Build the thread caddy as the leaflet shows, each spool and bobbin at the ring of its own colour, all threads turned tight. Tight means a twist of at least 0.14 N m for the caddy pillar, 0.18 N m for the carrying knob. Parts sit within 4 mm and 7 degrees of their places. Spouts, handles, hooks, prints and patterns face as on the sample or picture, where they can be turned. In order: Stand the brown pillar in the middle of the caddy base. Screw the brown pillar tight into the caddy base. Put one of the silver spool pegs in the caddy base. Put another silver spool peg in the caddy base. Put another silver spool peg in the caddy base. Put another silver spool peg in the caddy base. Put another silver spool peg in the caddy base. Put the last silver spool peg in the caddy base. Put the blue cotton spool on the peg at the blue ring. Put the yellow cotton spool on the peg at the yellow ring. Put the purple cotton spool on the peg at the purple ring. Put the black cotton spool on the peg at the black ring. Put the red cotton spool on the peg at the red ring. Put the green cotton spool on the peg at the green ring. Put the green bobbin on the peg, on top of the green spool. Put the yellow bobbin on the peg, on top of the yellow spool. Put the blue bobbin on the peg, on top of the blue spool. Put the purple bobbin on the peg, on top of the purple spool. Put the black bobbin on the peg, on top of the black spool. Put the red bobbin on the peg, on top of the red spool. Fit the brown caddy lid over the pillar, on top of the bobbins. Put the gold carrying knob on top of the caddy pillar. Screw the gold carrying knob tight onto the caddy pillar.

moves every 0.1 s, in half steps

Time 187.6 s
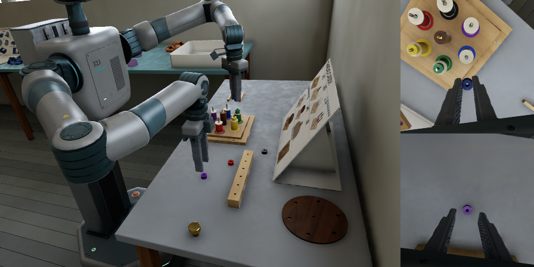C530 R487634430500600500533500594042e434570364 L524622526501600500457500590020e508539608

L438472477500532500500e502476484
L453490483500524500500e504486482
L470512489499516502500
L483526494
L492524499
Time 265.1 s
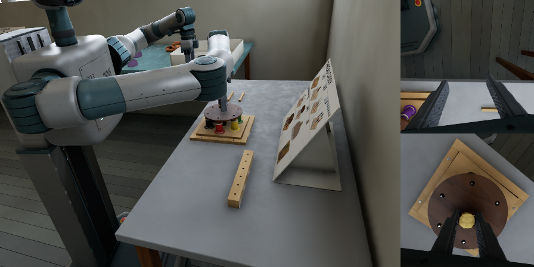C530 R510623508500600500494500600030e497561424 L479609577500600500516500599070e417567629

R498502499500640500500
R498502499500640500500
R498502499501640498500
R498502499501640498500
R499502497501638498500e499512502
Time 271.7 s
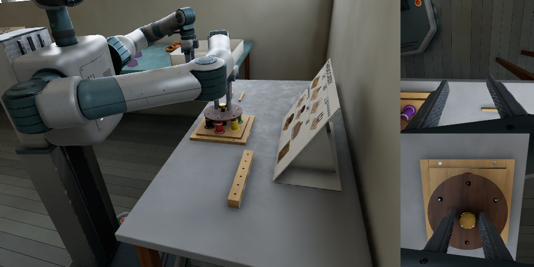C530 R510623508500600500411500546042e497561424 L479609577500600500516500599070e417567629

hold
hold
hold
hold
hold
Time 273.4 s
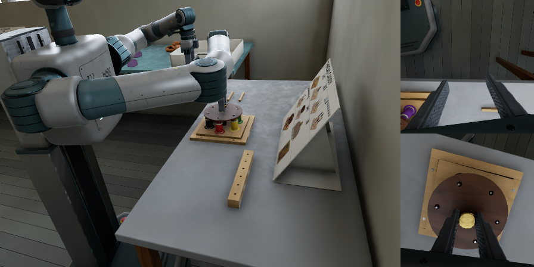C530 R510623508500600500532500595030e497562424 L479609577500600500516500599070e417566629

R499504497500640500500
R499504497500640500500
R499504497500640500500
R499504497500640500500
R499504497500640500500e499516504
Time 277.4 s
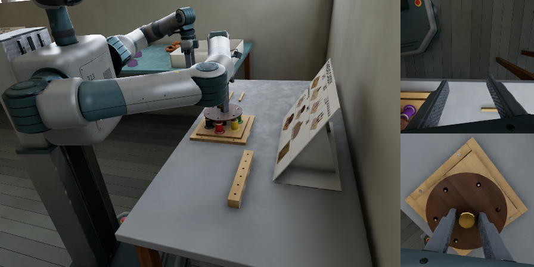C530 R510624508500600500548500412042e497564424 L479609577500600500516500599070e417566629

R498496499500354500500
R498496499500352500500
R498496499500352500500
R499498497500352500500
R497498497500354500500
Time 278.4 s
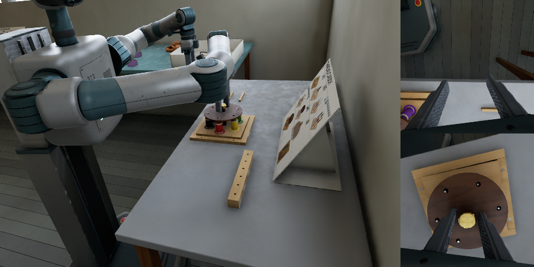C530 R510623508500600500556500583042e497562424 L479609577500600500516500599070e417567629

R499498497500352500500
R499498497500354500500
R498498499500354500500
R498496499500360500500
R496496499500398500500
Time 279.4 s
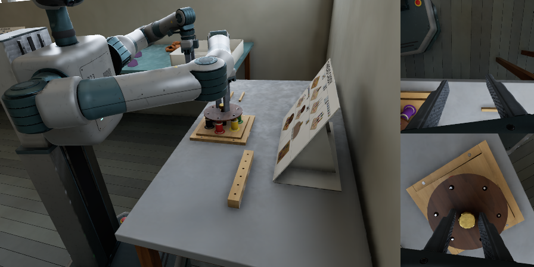C530 R510623508500600500446500584042e497561424 L479609577500600500516500599070e417567629

hold
hold
hold
R499498497500508500500
R499498497500544500495
R499498497500588500500e498508506
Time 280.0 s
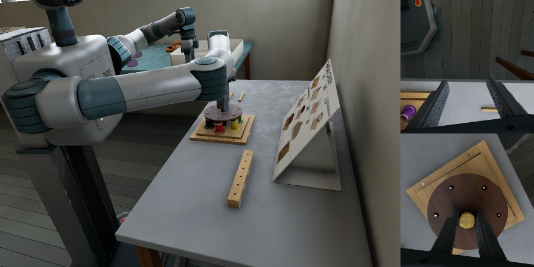C530 R510623508500600500451500587030e497561424 L479609577500600500516500599070e417567629

R499500497500622500500
R499500497500638500500
R499502497500642500500
R499502497500644500500
R499502497500644500500
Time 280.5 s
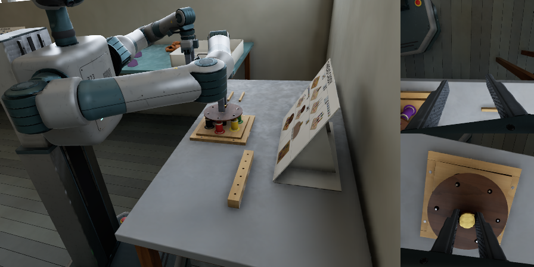C530 R510623508500600500538500593030e497562424 L479609577500600500516500599070e417567629

R499502497500644500500e499510502
R499502497500644500500
R499502497500644500500
R499502497500644500500
R499502497500644500500
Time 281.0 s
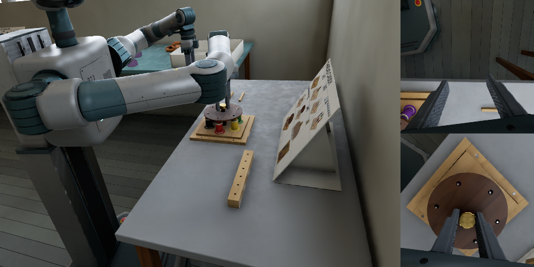C530 R510623508500600500598500518030e497563424 L479609577500600500516500599070e417567629

R499502497500644500500e499512504
R499502497500642500500
R499502497500630500500
R499502497500612500500
R499502497500584500500
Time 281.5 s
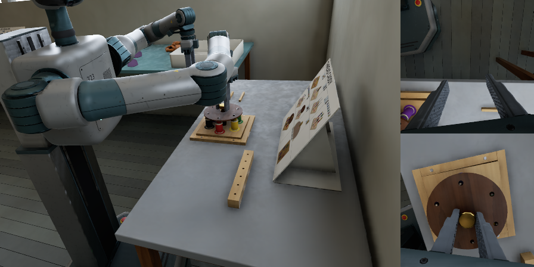C530 R510624508500600500573500431030e497564424 L479609577500600500516500599070e417567629

R499502497500560500500
R499502497500538500500
R499502497500526500500
R499502497500518500500
R499502497500516500500
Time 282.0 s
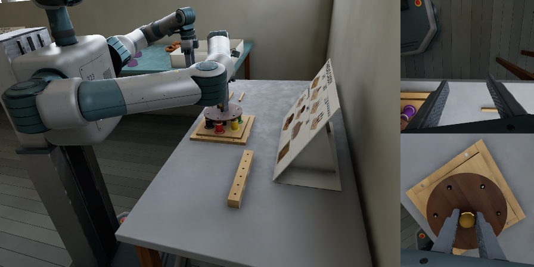C530 R510624508500600500548500412030e497564424 L479609577500600500516500599070e417567629

R499502497500514500500
R499502497500514500500
R499502497500514500500
R499502497500514500500
R499502497500516500500
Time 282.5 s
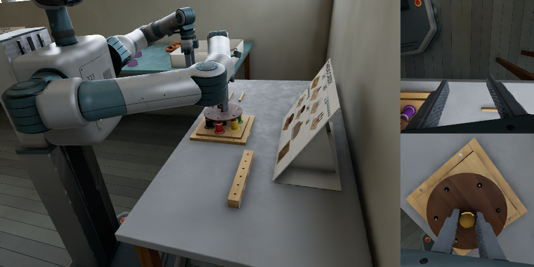C530 R510624508500600500539500408030e497564424 L479609577500600500516500599070e417567629

R499502497500516500500
R499502497500516500500
R499502497500514500500
R499502497500514500500
R499502497500516500500
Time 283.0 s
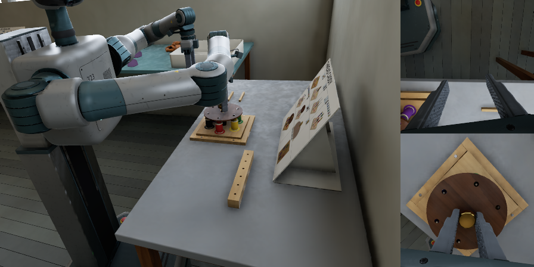C530 R510624508500600500530500405030e497564424 L479609577500600500516500599070e417567629

R499502497500516500500
R499502497500516500500
R499502497500516500500
R499502497500516500500
R499502497500516500500
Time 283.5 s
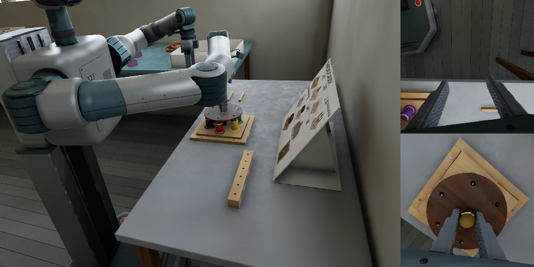C530 R510624508500600500520500402030e497564424 L479609577500600500516500599070e417567629

R499502497500516500500
R499502497500516500500
R499502497500516500500
R499502497500516500504
R499502497500516500500
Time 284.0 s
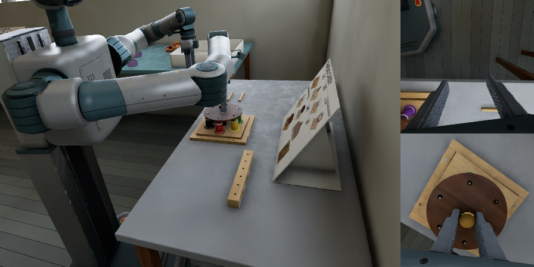C530 R510624508500600500510500400030e497564424 L479609577500600500516500599070e417567629

R499502497500518500500
R499502497500518500500
R499502497500518500500
R497502497500516500500
hold
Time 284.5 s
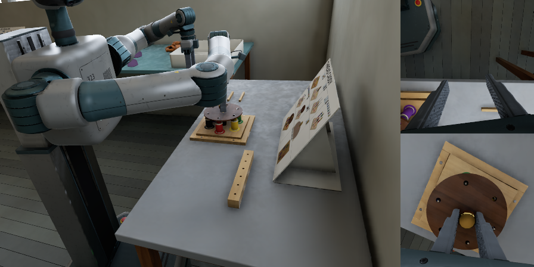C530 R510624508500600500499500400030e497565424 L479609577500600500516500599070e417567629

hold
hold
hold
R499502497498506499500
R499504497498512499500
R499504497500516500500
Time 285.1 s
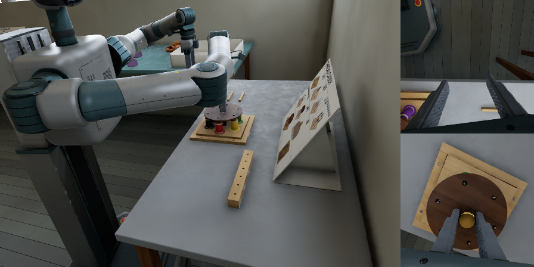C530 R510624508500600500495500400030e497564424 L479609577500600500516500599070e417567629

R497504497500518500500
R497504497500518500500e499512504
R499502497500518500500
R499502497500518500500
R499502497500518500500
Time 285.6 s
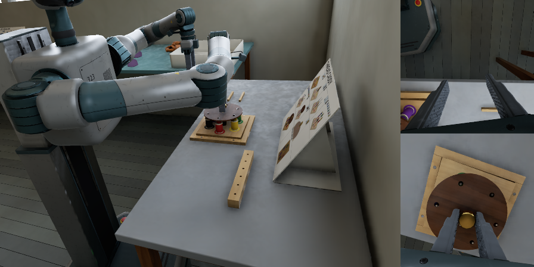C530 R510624508500600500483500401030e497566424 L479609577500600500516500599070e417567629

R497502497500518500500
R497502497500518500500
R496502499500518500500
R499502497498520499500
R499502497498520499500
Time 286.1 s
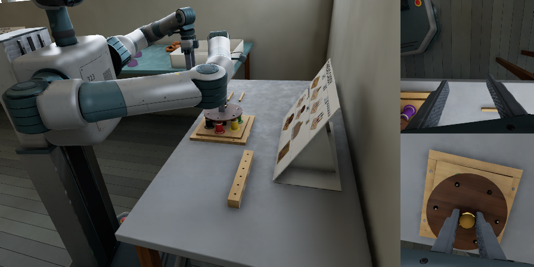C530 R510624508500600500472500404030e496566424 L479609577500600500516500599070e417567629

R499502497500518500500
hold
R496502499500508500500
hold
hold
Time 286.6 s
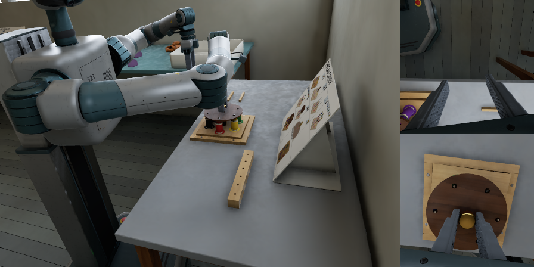C530 R510624508500600500465500406030e496566424 L479609577500600500516500599070e417567629

hold
R496502499500500500512
hold
R496496499
R497478497
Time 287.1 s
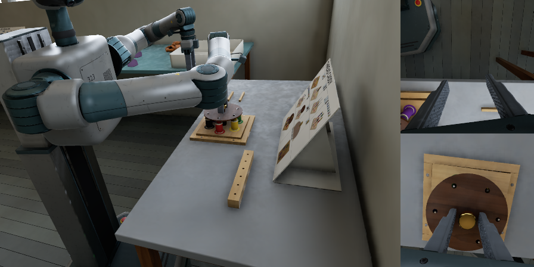C530 R510624508500600500465500406042e496566424 L479609577500600500516500599070e417567629

R497456497e501462503
R498428495e500432500
R498408489e499422496
R493410466e502426471
R490424439e503426444
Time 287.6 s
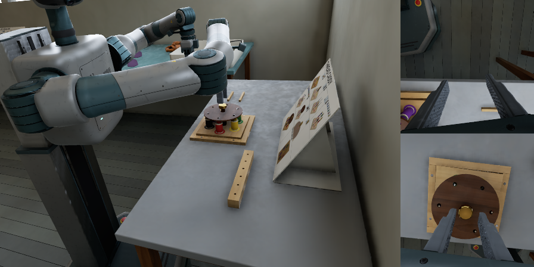C530 R510611506500600500465500406042e497555423 L479609577500600500516500599070e417567629

R485438405e506436413
R483448383500500500540
R479454369499500502540
R480458367499500502540
R482466381499500502519
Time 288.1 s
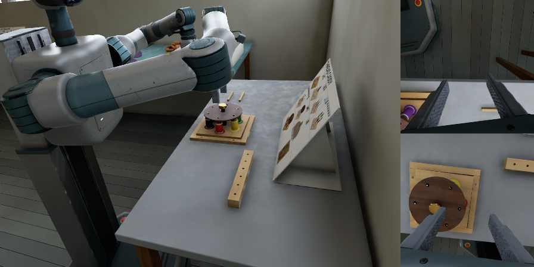C530 R507601485500600500465501406084e497545401 L479609577500600500516500599070e417567629

R483478400
R487500431
R492516459
R495520479
hold
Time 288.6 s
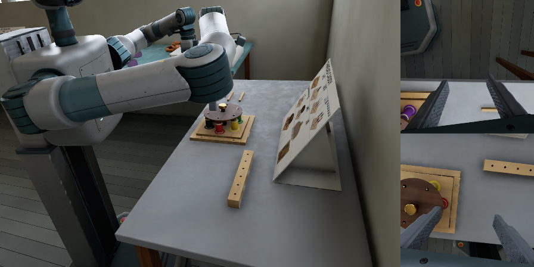C530 R505600471500600500465500406100e496545387 L479609577500600500516500599070e417567629

hold
hold
hold
hold
hold
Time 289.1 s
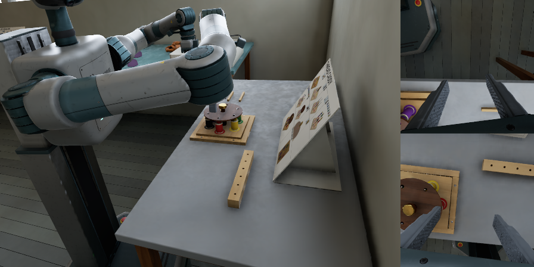C530 R505601471500600500465500406100e496546387 L479609577500600500516500599070e417567629

R498498499
hold
hold
hold
hold
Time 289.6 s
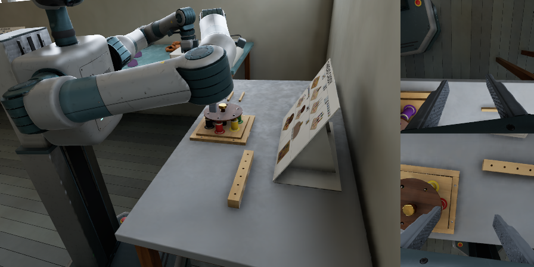C530 R505601471500600500465500406100e496546387 L479609577500600500516500599070e417567629

done
